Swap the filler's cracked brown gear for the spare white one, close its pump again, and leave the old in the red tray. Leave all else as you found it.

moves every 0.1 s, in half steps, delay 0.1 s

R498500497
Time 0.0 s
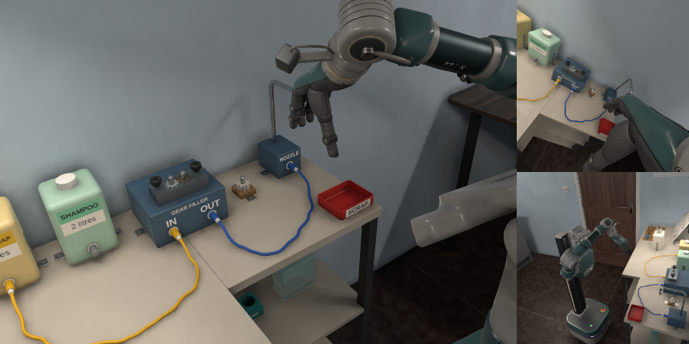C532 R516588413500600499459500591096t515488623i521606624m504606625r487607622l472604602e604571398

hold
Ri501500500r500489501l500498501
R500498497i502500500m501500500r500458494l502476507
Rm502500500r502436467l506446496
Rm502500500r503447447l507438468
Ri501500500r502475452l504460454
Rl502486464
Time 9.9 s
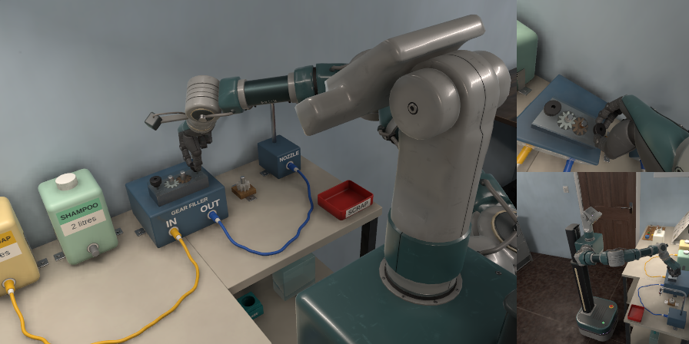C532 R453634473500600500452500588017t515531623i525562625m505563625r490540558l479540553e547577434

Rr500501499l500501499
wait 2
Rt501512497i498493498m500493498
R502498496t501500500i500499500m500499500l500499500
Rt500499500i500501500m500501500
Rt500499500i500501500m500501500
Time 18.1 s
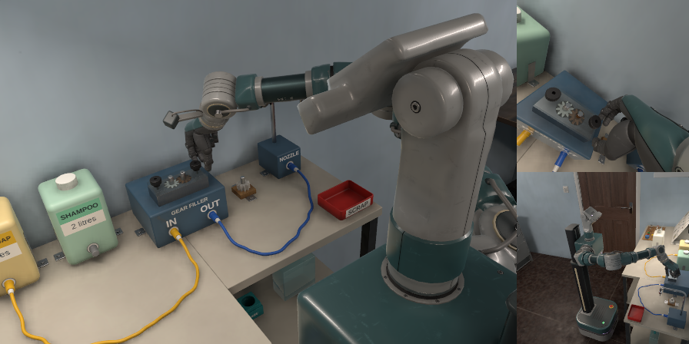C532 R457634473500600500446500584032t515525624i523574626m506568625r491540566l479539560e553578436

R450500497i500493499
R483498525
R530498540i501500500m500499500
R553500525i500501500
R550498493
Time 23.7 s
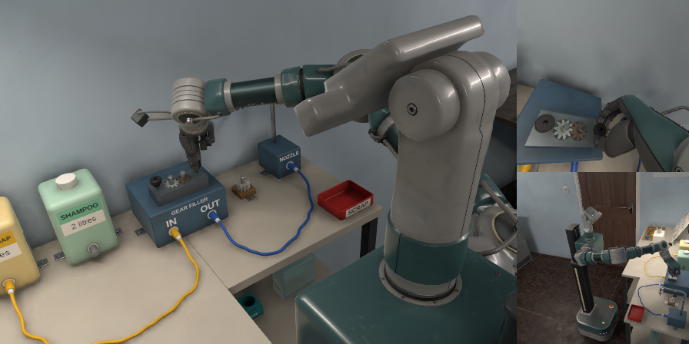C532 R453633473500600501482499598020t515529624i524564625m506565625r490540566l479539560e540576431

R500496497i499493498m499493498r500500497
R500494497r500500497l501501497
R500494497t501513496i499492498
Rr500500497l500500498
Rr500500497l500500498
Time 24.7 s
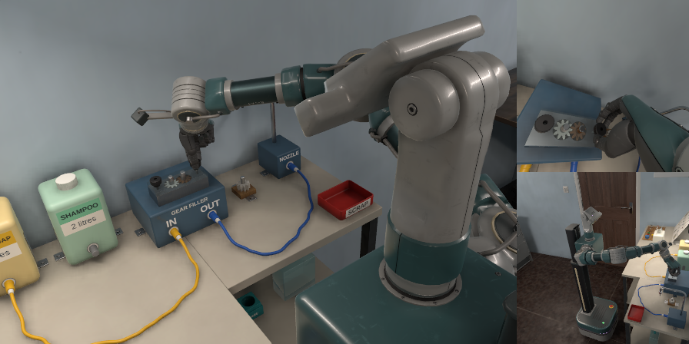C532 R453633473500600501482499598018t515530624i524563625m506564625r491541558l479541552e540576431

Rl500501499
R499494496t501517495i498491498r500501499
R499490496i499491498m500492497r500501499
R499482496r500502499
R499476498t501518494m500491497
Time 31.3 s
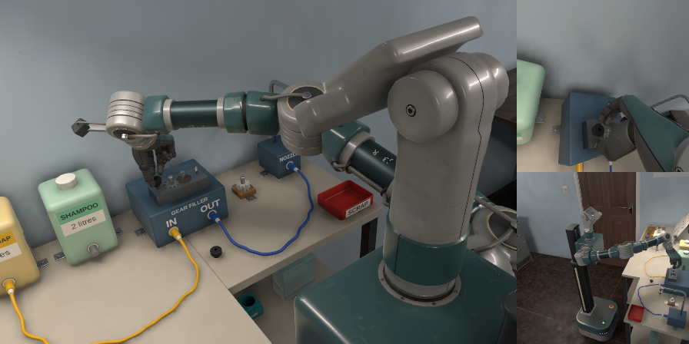C532 R432633459500600500502500600031t515524624i524570625m506570625r490540566l478540559e515584419

hold
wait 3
Rt500504500i500495500m500495500
Rt500510500i500490500m500490500
Rt500503500i500499500m500499500
Rt501512497i499495498m500496498r500500498l501500499
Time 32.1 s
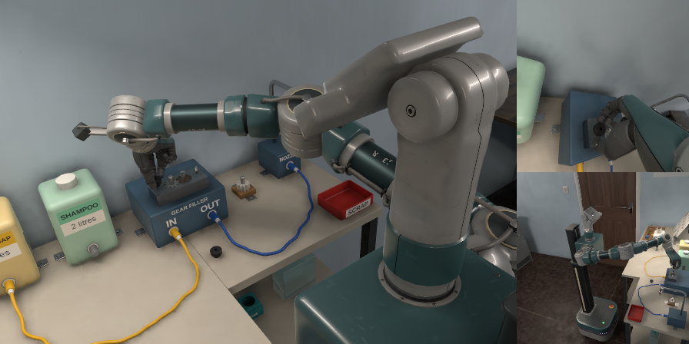C532 R432634459500600500502500600024t515527624i524566625m506566625r490540566l478540559e515585420

R499500496t502521492i498491496m500492495r500500497l501500497
Rt503526489i498487495m500487494
R500500497500482500500t502524490i498487496m500488495r500500497e513508515
R500500497500450500500t502524491i498486496m500487496r500500497l500500498e547514540
R502498499498426501500l500500498
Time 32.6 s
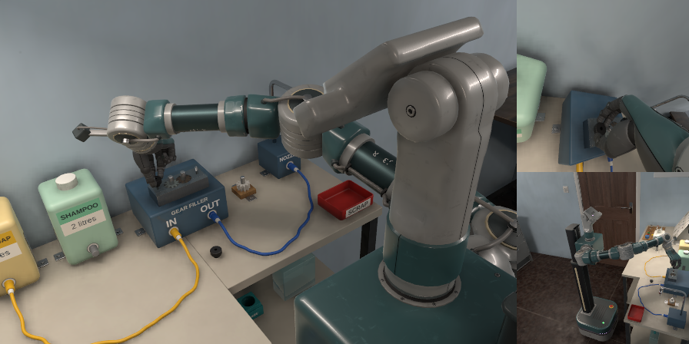C532 R432634459501600500497500600017t515533623i524565624m506565624r490540563l479540556e516586421

R500500497498420501500r500500497l500501498
R500500497500438500500t503525490m499487495l500501498
R499500496500468500500r500501497l500501498
R498500497
Rm500488495r500501498l500501498
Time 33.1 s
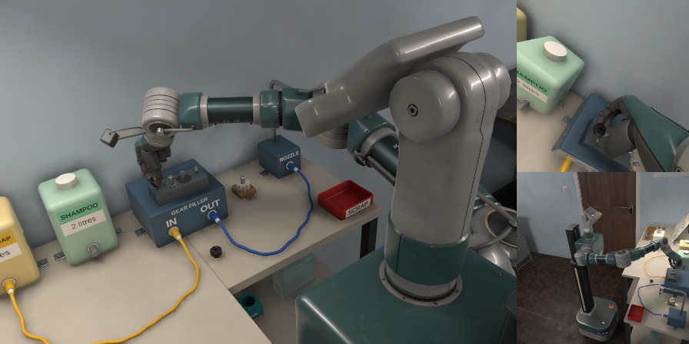C532 R432634459500600500445500584017t515532623i523564625m505564624r490540559l479541553e530588430

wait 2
R500500497t501513496i499494498m500494498
Rt500501500i500499500m500499500r500500501l500499501
Rt500499500i500501500m500501500
Rt500499500i500502500m500502500
Rt500499500i500502500m500502500
R503500498t500498500i500502500m500502500
R519500499
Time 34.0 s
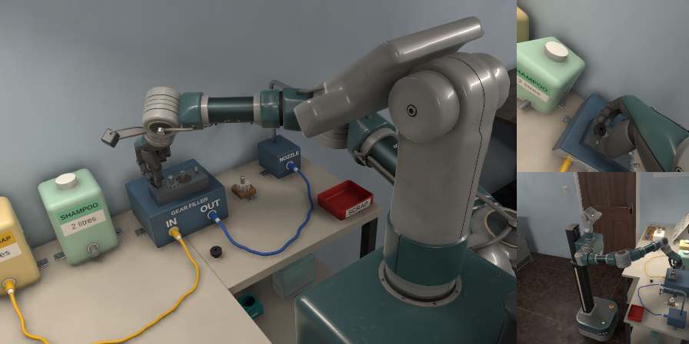C532 R432634459500600500445500584023t515529624i524567625m505567625r490541558l478541552e530588431

R529500496
R501498482
R465498469m500499500
R451500484i499492499
R464500512i499495499
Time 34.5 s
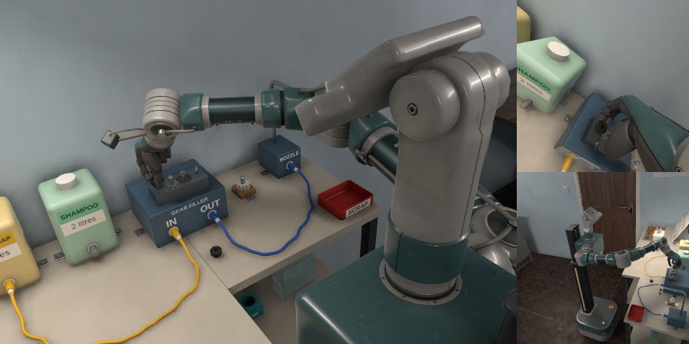C532 R431634457500600500446500584028t515528624i524569625m505572626r490541558l478541552e530588431

R506500535m500495499
R545498537t500498500i500501500m501500500r500499503l500500502
R554498510r500498503l500500503
R540500483
R492500459m500501500r500500502
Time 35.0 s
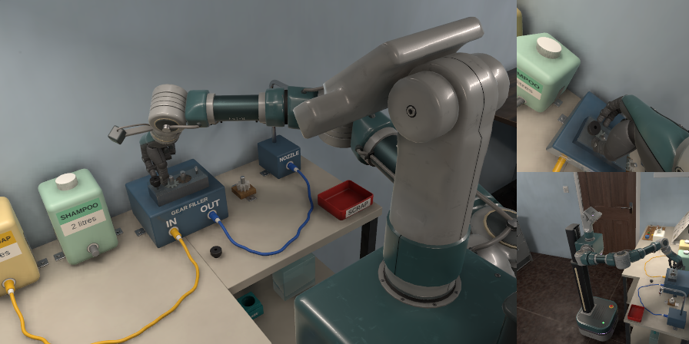C532 R436634461500600500445500584028t515525624i523567625m506567625r491540560l478541555e532588432

R454500457i500499500m500501500r500501503l500500502
R445500479r500500502
R463500510i500496500r500500502l501499502
R509498536i500499500
R546498538t500500501r500500502l501499502
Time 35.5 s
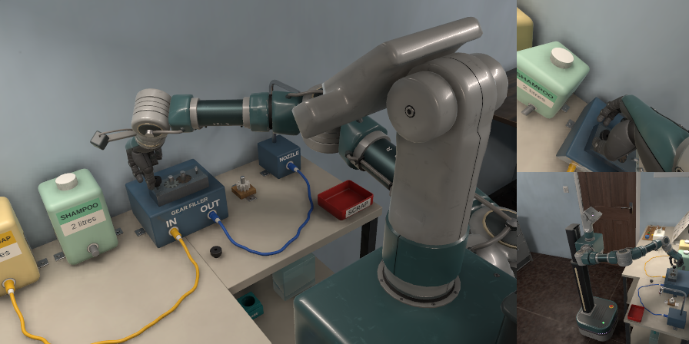C532 R428634459500600500445500584028t515525624i524568625m506569625r491540563l478540557e525589428

R554498510i500501500
R537500480
R490500456
R451498457
R443500480i500495499
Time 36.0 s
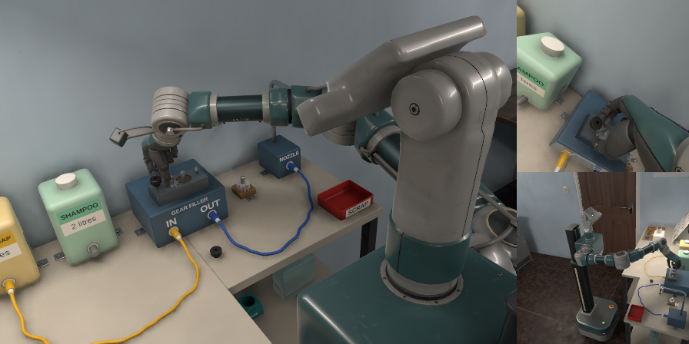C532 R434634458499600500446500584031t515525625i523574626m506569625r491540565l479539559e533588432

R464500512m501498500
R510500537i500499500
R547498537r499500501l500500501
R553498508
R535500479
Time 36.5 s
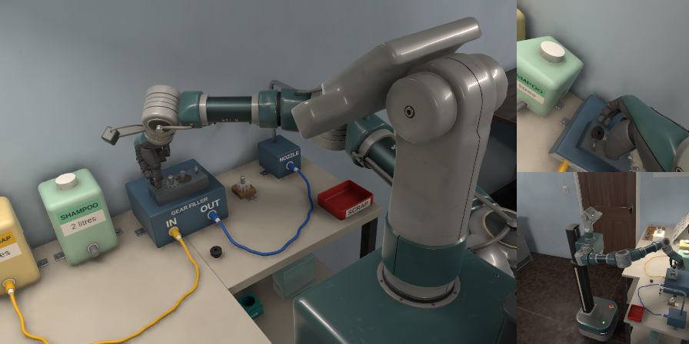C532 R433634462500600500445500584031t517522625i523569625m506569626r490540566l479539559e529589430

R490500456
R454498457
R445500479
R464500512i500496499
R510500537i500499500
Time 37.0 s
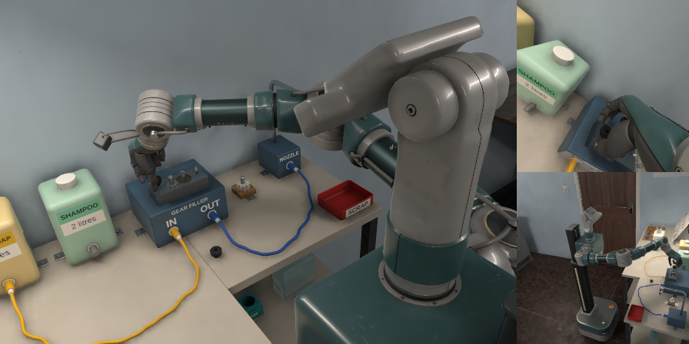C532 R428634457500600500445500584029t515525625i523569625m506570626r490540566l479539560e527588429

R546500538
R552498509i500501500
R535498479
R490500456
R454500457
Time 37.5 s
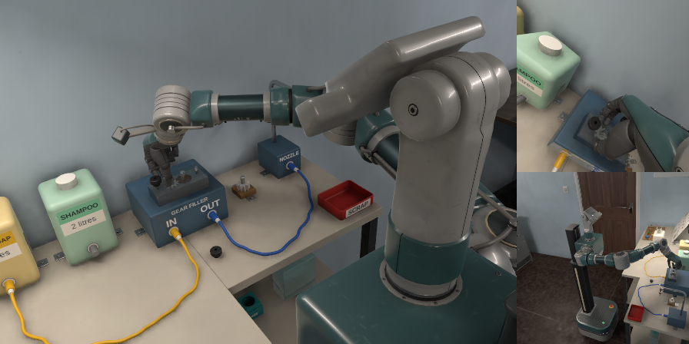C532 R437634460500600500446500584031t515525625i523572626m507569626r490540566l479539560e534588432

R446500480i500495500
R464500512i500496500
R509500536i500499500m500498499
R546498538
R554498510t499500500
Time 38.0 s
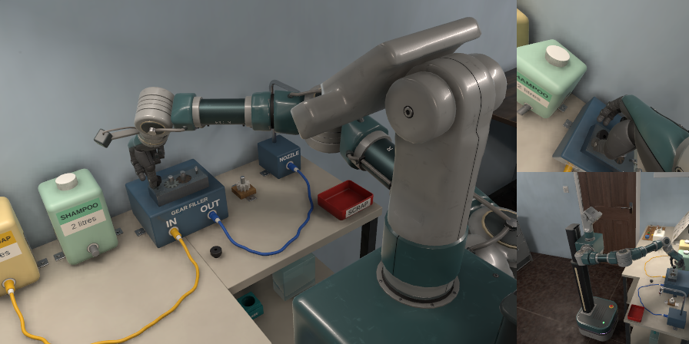C532 R430634461500600500445500583031t518523625i523568626m506569625r490540566l479539560e526589429

R537498480t496504499
R490500456
R451498457t500501500
R443500480
R464500512t500499500i500496499
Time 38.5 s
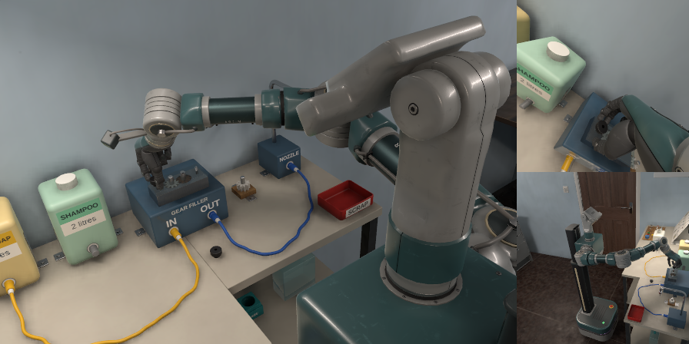C532 R431634457500600500446500584031t515525625i523570626m506572626r490540566l479539560e530588430

R510500537i500499500
R547500537
R553498508
R535498479t496504499
R490500456t499502500
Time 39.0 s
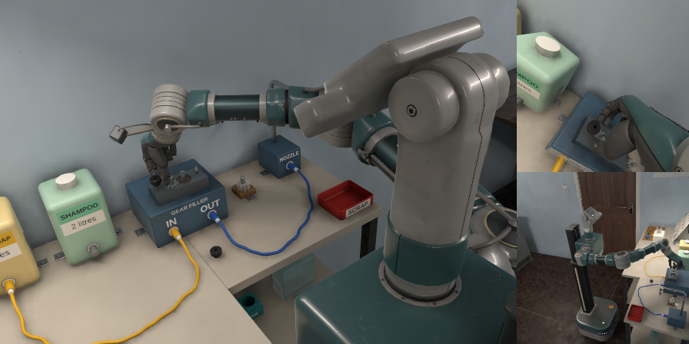C532 R436634462500600500445500584030t515524625i523568625m506569625r490540566l479539560e532588432

R456500458t500501500
R465500479
R494500509i500496499
R510500517i500499500m500496499
Rm500497500
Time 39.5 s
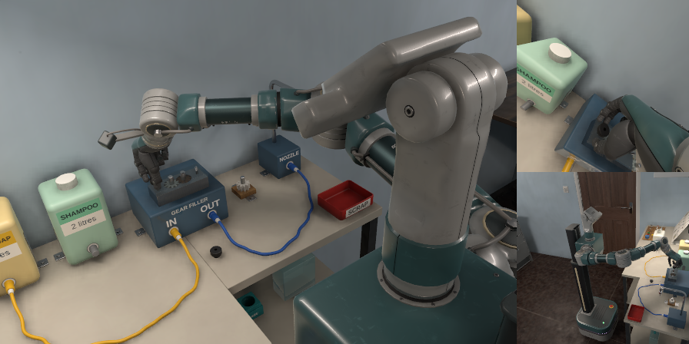C532 R432634459500600500445500584029t515525624i523568625m506570625r490540566l479539560e529588430

Ri500501500m500499500
hold
Rm500501500
R499498498
R510498497
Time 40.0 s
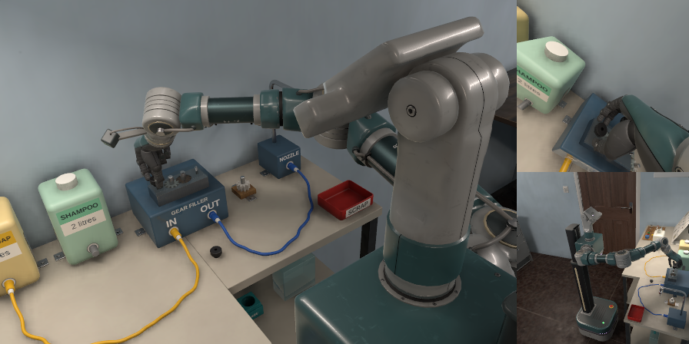C532 R432634459500600500445500584029t515525624i524569625m506569625r490540566l479539560e530588431

R528500497
R519498489
R480500473i500497500
R454500474i499493499
R452500498i499493499
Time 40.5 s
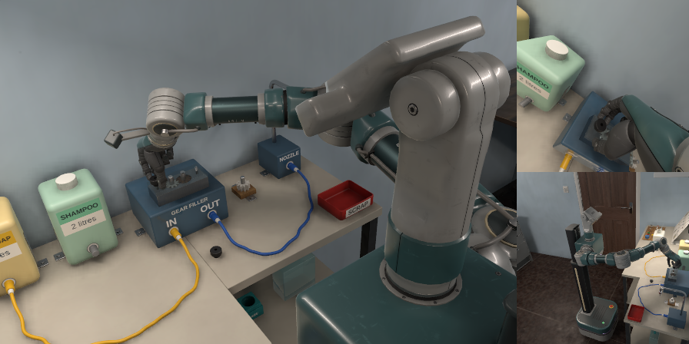C532 R433634457500600500446500584032t515525624i524572626m506572626r490540566l479539560e532588431

R485500526i500498500m500496499
R531500542i500501500
R553498525
R550498493
R514498465t497503499
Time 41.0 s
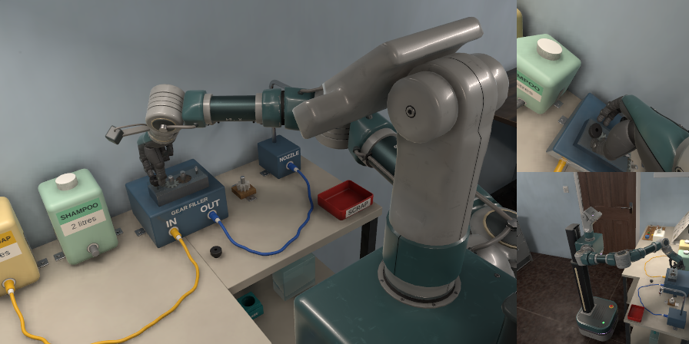C532 R435634462500600500445500584030t516523625i524569625m506569625r490540566l479539560e531589431

R467498452t500501500
R445500466
R450500497i500494499
R486500525i500498500
R531500542
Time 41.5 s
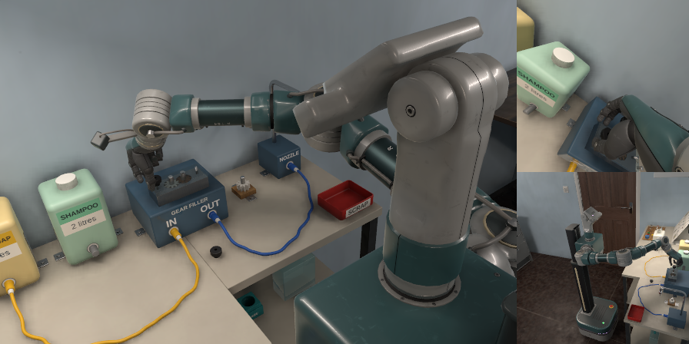C532 R427634458500600500445500584029t515525625i523569625m506569625r490540566l479539560e526588428

R553498525
R550498493t496502499
R514500465t497503499
R467500452
R445500466
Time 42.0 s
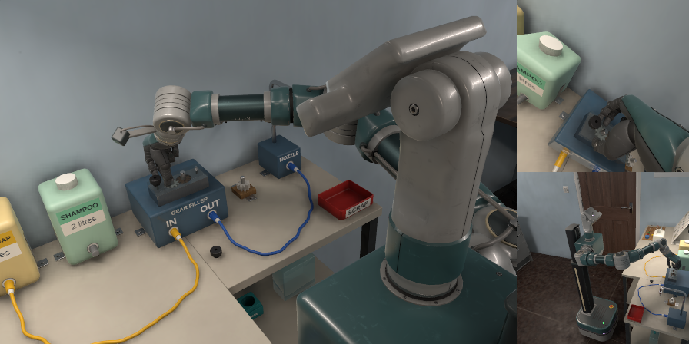C532 R436634459499600500446500584031t515525624i523573626m506569625r490540566l479539560e534588432

R450500497
R486500525
R531498542
R553498525
R548498494
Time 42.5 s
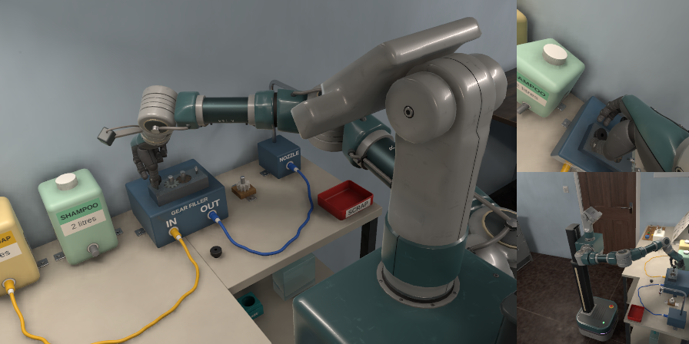C532 R431634461500600500445500583032t518521625i524568625m506569625r490540566l479539560e528589430

R512500466
R467500452
R445500466
R452500496
R486500525
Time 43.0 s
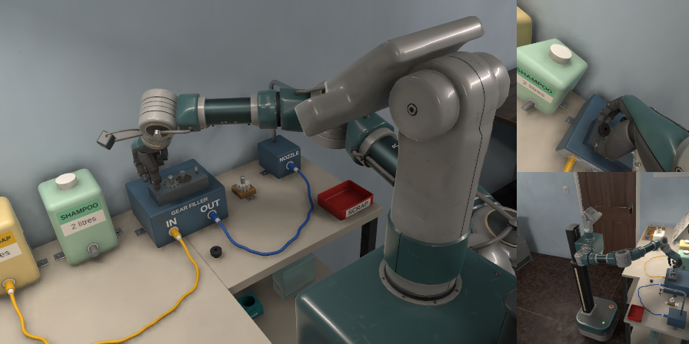C532 R429634457500600500445500584030t515525624i524569626m506570625r490540566l479539560e529588430

R531498542
R553498525
R550498493
R512500466
R467498452
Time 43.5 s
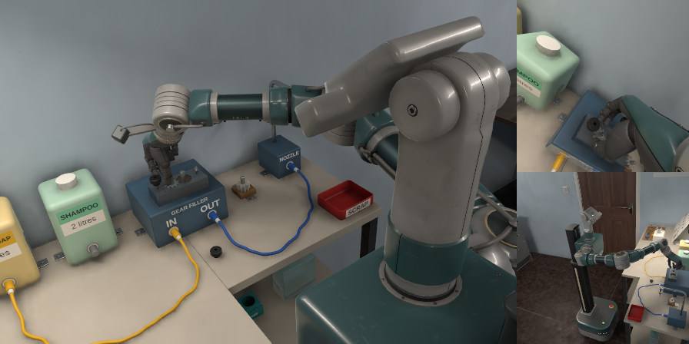C532 R437634461500600500445500584030t515524624i524569626m506569625r490540566l479539560e534588432

R445500466
R450500497
R486500525
R531498542
R553498525
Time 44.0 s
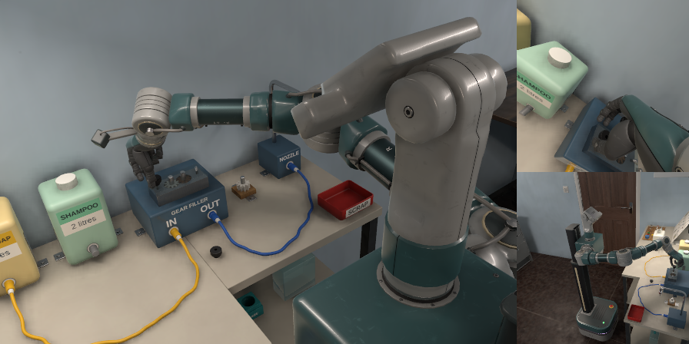C532 R429634460500600500445500583029t516524624i524569625m506569625r490540566l479539560e526589428

R548498494
R514500465
R467500452
R445500466
R449500495
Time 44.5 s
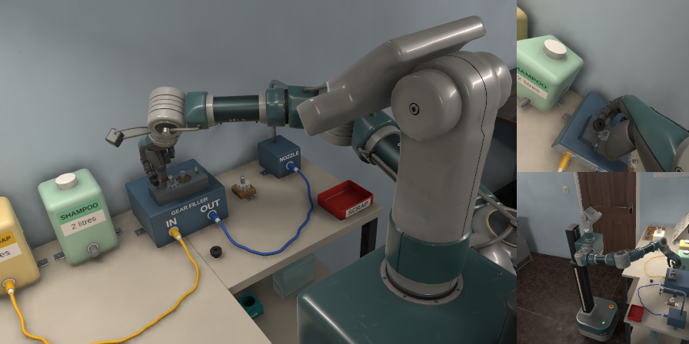C532 R433634458500600500446500584032t515525624i524572626m506571626r490540566l479539560e532587431

R485500523
R531498542
R553498525
R548498494
R512500466
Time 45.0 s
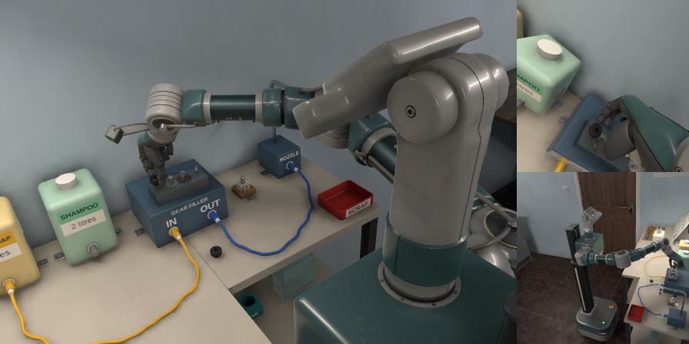C532 R435634462500600500445500584030t515524624i524568625m506569625r490540566l479539560e531588431

R467498452
R457500465
R482500499i500495499
R506500518500524500500
R510500517500566500500m500496499
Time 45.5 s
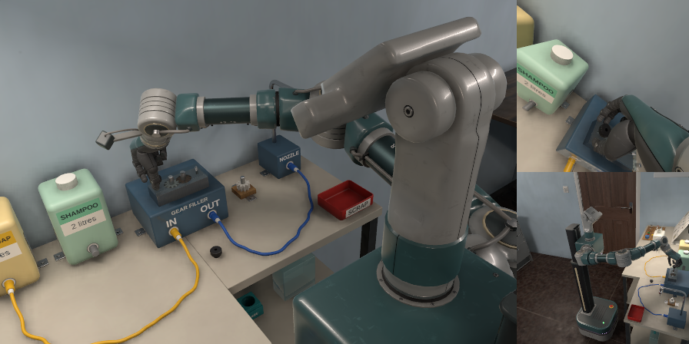C532 R431633458500600500447500585029t515525624i524568625m506570625r490540566l479539560e529588430

R501498502500572500500i500501500m500499500
R495498494502542499500
R499498496m500501500
hold
hold
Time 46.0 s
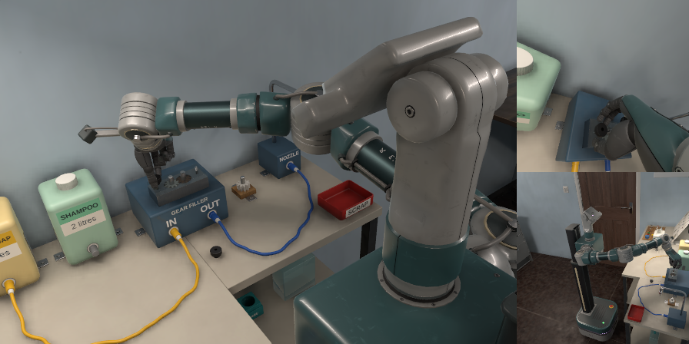C532 R432634459500600500482500598029t515525624i524569625m506568625r490540566l479539560e520587424

hold
Rt500502500i500498500m500498500
R500498497t500504500i500492500m500492500
Ri500493500m500496500
Rt500504500m500496500
Rt501500500i500499500m500499500
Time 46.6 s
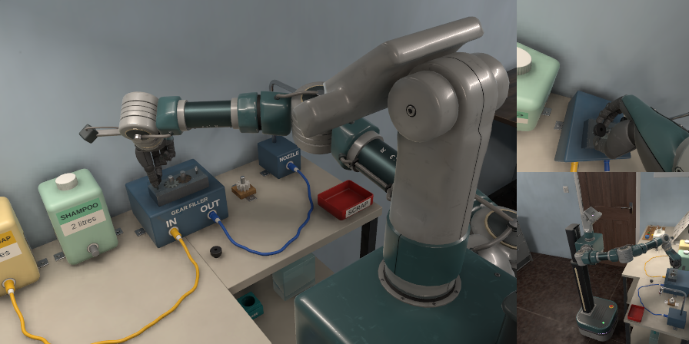C532 R432633459500600500482500598022t515528624i524564626m506565625r490540566l479539560e520586424

Rt501507498i499496498m500496498r500501499l500500499
Rt502515496i499493498m500492497r500500497l500500497
Rt502519494i498490497m500490496l501500497
Rr500500497
R500496497i498490497r500500497l501501498
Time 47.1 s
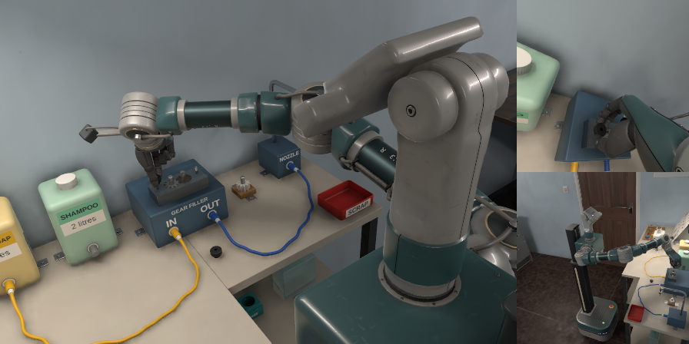C532 R432633459500600500482500598018t515530624i524563625m506563625r490540563l479539557e520586424

R500494497l501500498
Rr500500497l500500498
Ri499490497r500500497l500500498
hold
R500498497r500501497l500501498
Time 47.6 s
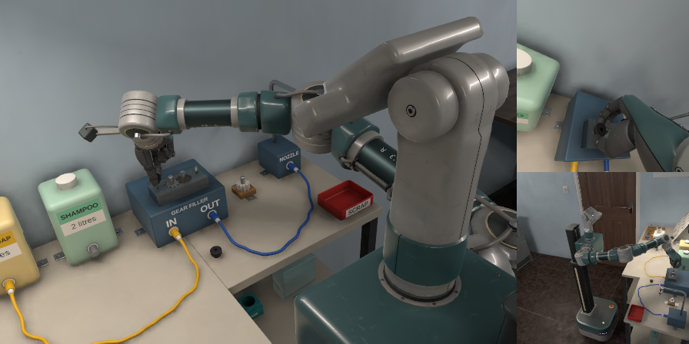C532 R432633459500600500482500598018t515530624i524563625m506563625r490540560l479540554e520586424

hold
hold
R500494497t501518495r500501499l500501498
R500486497
R500480497
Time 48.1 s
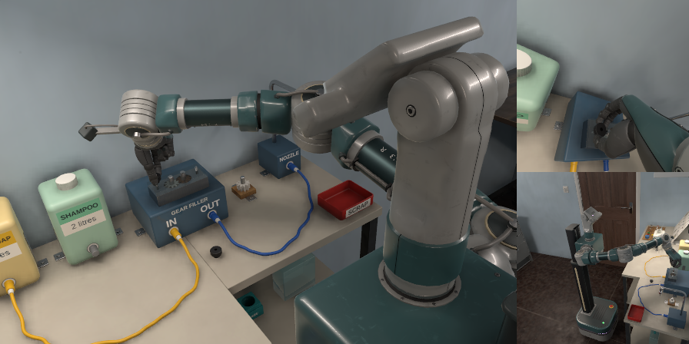C532 R432632459500600500482500598018t515530624i524562625m506563625r490541557l478541552e520586424

R501478494t502518494r500501499
R504484482501496502500
R508492464501492502500
R517498443500486500500r499501499
R523502423500480500500
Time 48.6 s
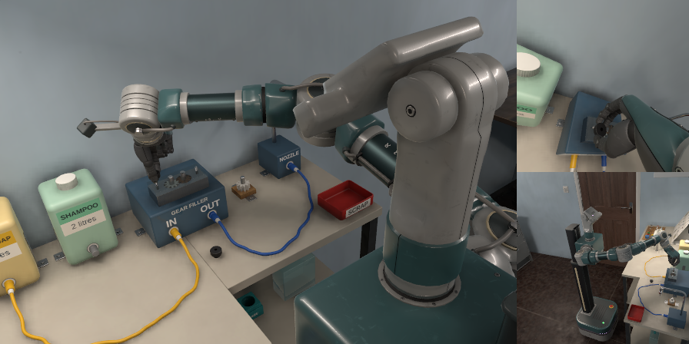C532 R433628454500600501478499598018t514530624i524562625m506563625r490542556l478542551e523583425

R526518414500476500500e538506524
R524538415499474498500e532518523
R519566429499472498500e523528521
R514586442497474500500
R513594451497474500500
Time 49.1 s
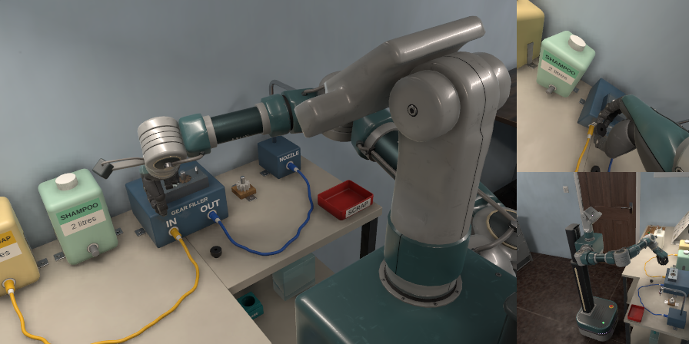C532 R439639434500600501456499590018t514530624i524562625m506563625r489543556l478542551e532585431

R513590453500476500500
R512578459500478500500
R509564466500482500500
R507548475500486500500t504518494r500501500
R503536480500490500500
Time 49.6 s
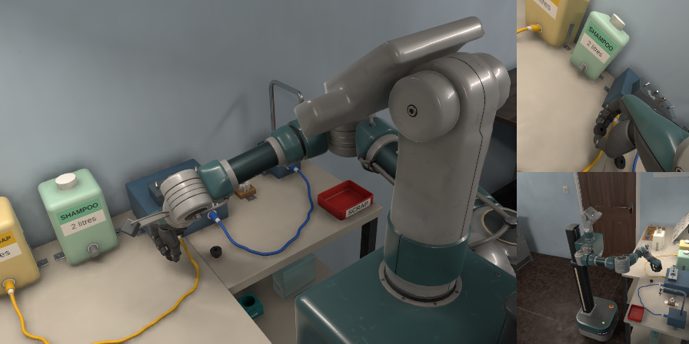C532 R443660424500600500440500580018t514530624i524562625m506563625r489543556l478542551e535595434

R502530489
R501530494
R500524497
R499518498
R499508498
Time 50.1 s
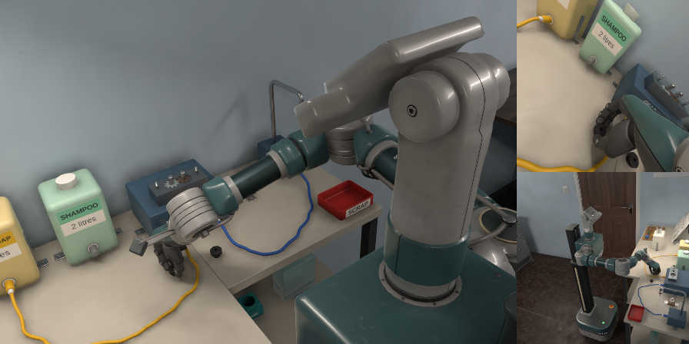C532 R443667423500600500437500578018t516530624i524563625m506563625r490543556l478542551e535599435

hold
R500502497
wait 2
Rt501509498i499495499m500495499
R500502497499502498500t500499500i500499500m500499500
Ri500501500m500501500
R500502497500502500500t500499500i500502500m500502500
Rt500499500i500503500m500503500
